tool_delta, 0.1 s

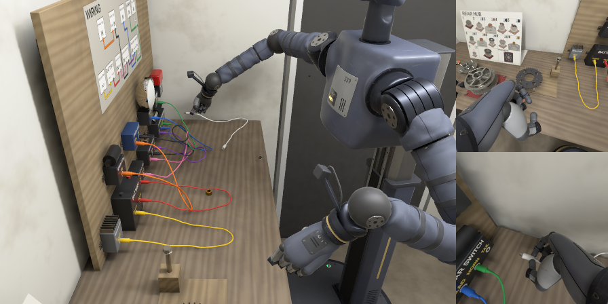R -164 715 1543, -50 83 -24, 0 28 96, 0, tips 17 39 105, 18 60 108, 7 45 63, -10 43 56, -22 42 51. L 133 590 571, -14 84 52, 84 -17 51, 10, tips 18 -29 107, 17 -65 108, 7 -43 74, -10 -40 66, -21 -39 59. Base. Camera 781, 1 51 86, 100 -1 0

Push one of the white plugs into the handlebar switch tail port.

R521502535499500500500t502511494i502489494m500499501r500499500l501499501 L500500500500500500499t500500500i500500500m500500500r500500500l500500500 B500500500
